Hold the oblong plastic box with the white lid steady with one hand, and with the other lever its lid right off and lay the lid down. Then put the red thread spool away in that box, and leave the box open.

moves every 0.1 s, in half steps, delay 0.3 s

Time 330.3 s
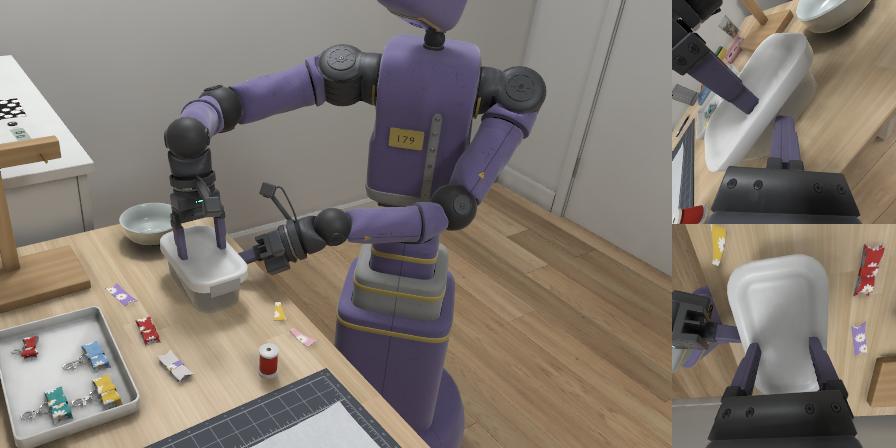C531 R458655474512598483416501446056e458617538 L466665481408537488518569571000e564643503

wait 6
R509498506503498494500 L499504501
R507494504503498497500 L500502503
R506484503500498500500 L504500504
R506474503499498501500 L506498506
R506462497499506501500 L504496507
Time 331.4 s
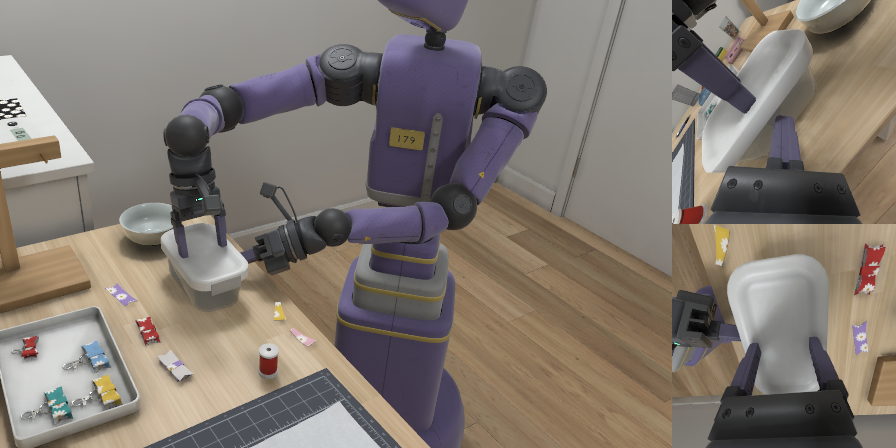C531 R458654475513598484415502447056e458617538 L466665481408536488517569570000e564643504

R511458491499516501500 L507496507
R518470481500532500500 L517494505
R525484471500546500500 L527490507500500500510
R531494466500556500500 L540488508500500500507e535512490
R534498463500562500500 L550484509500500500518
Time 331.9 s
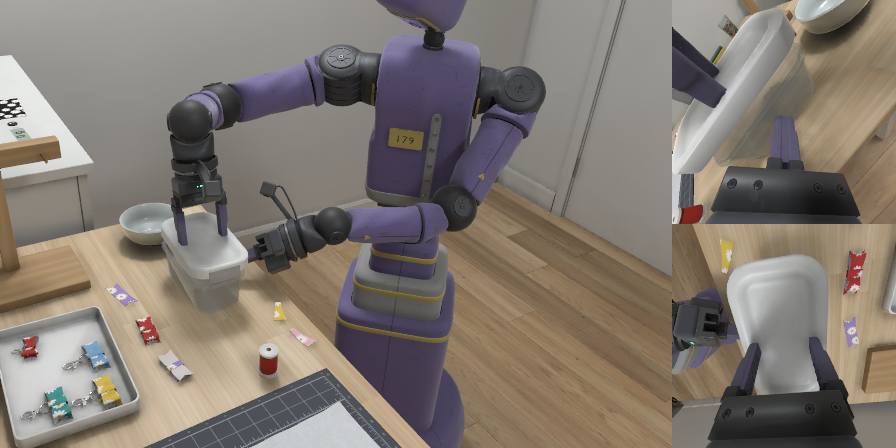C531 R459647473509598482413499451056e458615536 L467665481408537487518568571000e565644504

R534500463500564500500 L558482512
R534500463497562500500 L561480512500500500519
R532498464497562500500 L564480512
R532498464500562500500 L567480512500502500513
R532500464500562500500 L568480513
